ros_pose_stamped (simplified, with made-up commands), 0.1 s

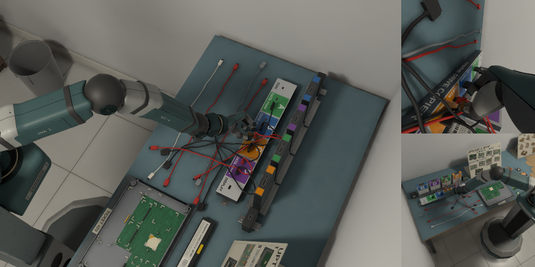R 497 -578 61, -9 -75 -65, 100 -8 -5, 1, tips 14 35 124, 16 57 125, 7 45 62. Base. Camera -152 -756 1431, 39 23 -89, 37 -93 -7
pose: {position: {x: 0.4969, y: -0.5779, z: 0.0606}, orientation: {x: 0.659, y: 0.625, z: -0.323, w: 0.266}}
gripper: {position: 0.0012}
thumb: {thumb_x: 0.0143, thumb_y: 0.0352, thumb_z: 0.1236}
index: {index_x: 0.0158, index_y: 0.0574, index_z: 0.1253}
middle: {middle_x: 0.0068, middle_y: 0.0453, middle_z: 0.0624}
base: {forward: 0.0000, left: 0.0000, turn_left: 0.000}

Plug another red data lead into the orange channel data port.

pose: {position: {x: 0.4970, y: -0.5780, z: 0.0594}, orientation: {x: 0.669, y: 0.614, z: -0.316, w: 0.276}}
gripper: {position: 0.0003}
thumb: {thumb_x: 0.0195, thumb_y: 0.0614, thumb_z: 0.1120}
index: {index_x: 0.0220, index_y: 0.0301, index_z: 0.1121}
middle: {middle_x: 0.0067, middle_y: 0.0453, middle_z: 0.0624}
base: {forward: 0.0002, left: 0.0000, turn_left: 0.000}
